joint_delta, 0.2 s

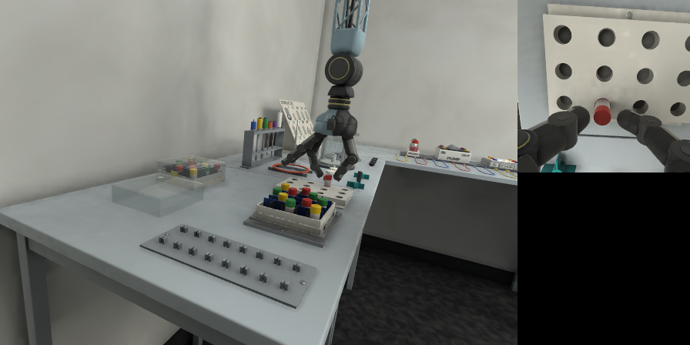R joints 25 65 0 117 -16 -2 -9, 513 -207 64, 0 1 -100, 100 1 0, 29, tips 0 -27 176, 30 125 157, 0 25 178, -30 125 157. Torso joints 787. Camera 352 608 235, 41 -88 -23, -89 -44 9

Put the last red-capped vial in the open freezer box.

R496508497497502494502501t500500500i500500500m500500500r500500500
